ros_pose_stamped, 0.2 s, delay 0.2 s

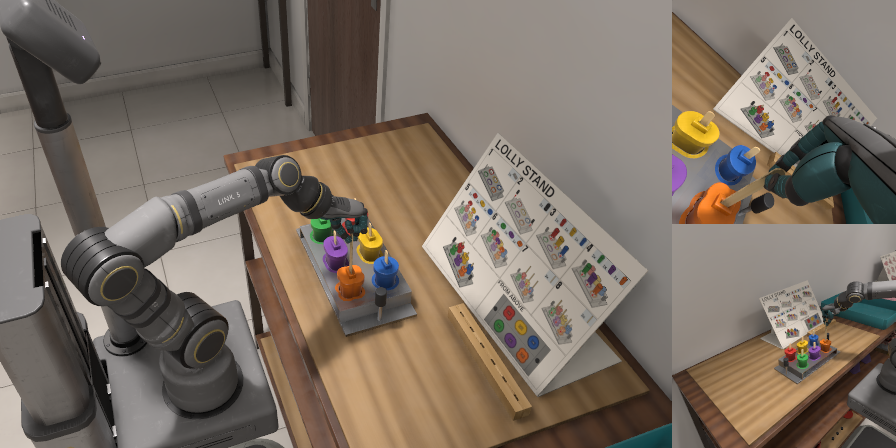R 381 67 200, 13 -2 -99, 98 -17 13, 0, tips 13 33 104, 15 43 105, 5 37 56. Base. Camera 49 -765 1046, 25 70 -67, 94 -34 0
pose: {position: {x: 0.3806, y: 0.0666, z: 0.2004}, orientation: {x: 0.764, y: 0.642, z: 0.045, w: 0.049}}
gripper: {position: 0.0000}
thumb: {thumb_x: 0.0133, thumb_y: 0.0328, thumb_z: 0.1040}
index: {index_x: 0.0146, index_y: 0.0433, index_z: 0.1054}
middle: {middle_x: 0.0052, middle_y: 0.0366, middle_z: 0.0556}
base: {forward: 0.0000, left: 0.0000, turn_left: 0.000}

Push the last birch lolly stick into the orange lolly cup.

pose: {position: {x: 0.3802, y: 0.0660, z: 0.1452}, orientation: {x: 0.764, y: 0.642, z: 0.045, w: 0.049}}
thumb: {thumb_x: 0.0145, thumb_y: 0.0380, thumb_z: 0.1022}
index: {index_x: 0.0152, index_y: 0.0382, index_z: 0.1036}
middle: {middle_x: 0.0051, middle_y: 0.0366, middle_z: 0.0555}
base: {forward: 0.0000, left: -0.0003, turn_left: 0.000}
